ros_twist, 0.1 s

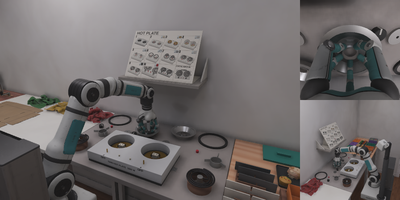R 652 -111 28, 8 2 -100, 82 56 8, 40, tips 0 -28 146, 27 -9 146, 17 23 146, -16 23 146, -27 -8 146. Base. Camera -315 -622 609, 84 43 -33, 45 -89 -1

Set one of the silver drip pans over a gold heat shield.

twist: {linear: {x: -0.098, y: 0.001, z: 0.132}, angular: {x: 0.10, y: -0.21, z: -0.41}}
gripper: {position: 0.025}
thumb: {thumb_x: 0.000, thumb_y: 0.000, thumb_z: 0.000}
index: {index_x: 0.000, index_y: 0.000, index_z: 0.000}
middle: {middle_x: 0.000, middle_y: 0.000, middle_z: 0.000}
ring: {ring_x: 0.000, ring_y: 0.000, ring_z: 0.000}
little: {little_x: 0.000, little_y: 0.000, little_z: 0.000}
cmd_vel: {linear: {x: 0.000, y: 0.000}, angular: {z: 0.00}}
